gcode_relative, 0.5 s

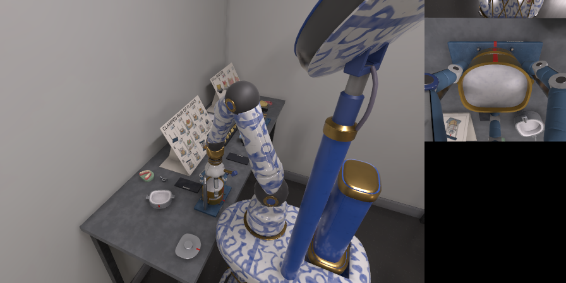R 323 -115 86, 0 0 -100, 49 87 0, 90, tips 0 -53 146, 45 26 146, -47 26 147. Base. Camera -11 609 902, 35 -74 -58, -90 -43 0

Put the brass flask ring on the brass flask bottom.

G91 G1 X1.2 Y-0.1 Z-7.4 A0.0 B0.1 C0.5 S75.1
